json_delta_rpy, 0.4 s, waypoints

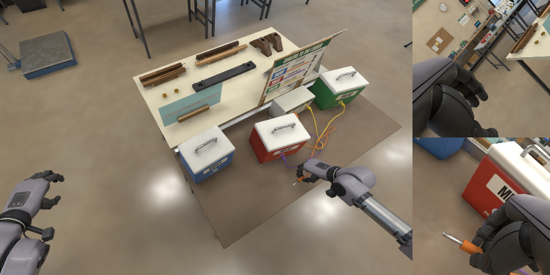R 360 -488 872, -5 4 -100, 96 28 -4, 7, tips 14 36 125, 22 59 126, 5 57 125, -12 43 56, -28 40 51. L 490 394 1075, 38 8 -92, -92 17 -36, 40, tips 15 -19 124, 23 -75 126, 5 -74 125, -13 -75 122, -34 -75 110. Base. Head -15 60. Camera 224 -17 1659, 48 -13 -87, -26 -97 0

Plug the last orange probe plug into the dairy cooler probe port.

{"right": {"position": {"x": 0.2, "y": -0.2, "z": 0.1}, "rotation": {"roll": -0.1, "pitch": 0.0, "yaw": -0.5}, "grip": 0.00, "thumb": {"thumb_x": 2.3, "thumb_y": 15.0, "thumb_z": -4.8}, "index": {"index_x": -1.0, "index_y": -8.4, "index_z": -2.6}, "middle": {"middle_x": 0.0, "middle_y": -6.5, "middle_z": -3.0}, "ring": {"ring_x": 0.1, "ring_y": 0.1, "ring_z": 0.0}, "little": {"little_x": 0.2, "little_y": 0.1, "little_z": -0.1}}, "left": {"thumb": {"thumb_x": 0.3, "thumb_y": -0.3, "thumb_z": -0.1}, "index": {"index_x": 0.2, "index_y": 0.7, "index_z": 0.2}, "middle": {"middle_x": 0.0, "middle_y": 0.3, "middle_z": -0.5}, "ring": {"ring_x": -0.3, "ring_y": 0.4, "ring_z": 0.0}, "little": {"little_x": -0.4, "little_y": -0.2, "little_z": -0.1}}, "base": {"forward": -3.8, "left": 40.0, "turn_left": 0.0}}
